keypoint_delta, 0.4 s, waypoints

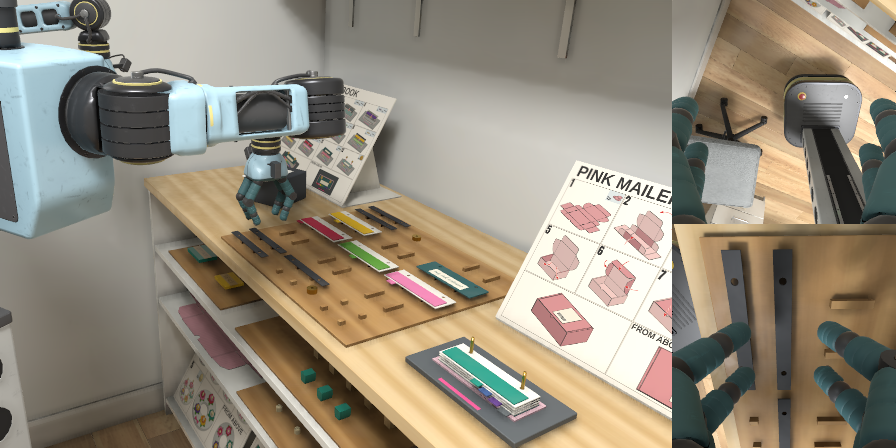R -130 465 1243, 0 100 0, 85 0 53, 44, tips 19 -30 131, 19 31 131, -19 31 132, -19 -30 131. L -482 301 1314, 0 100 0, 88 0 -48, 112, tips 19 66 131, 19 -66 131, -19 -66 131, -19 66 131. Base. Camera 538, 1 36 93, 100 -4 0

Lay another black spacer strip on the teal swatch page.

R502523496530501518471501481t500514498i500482496m500481496r500518497 L500500500 B500500500
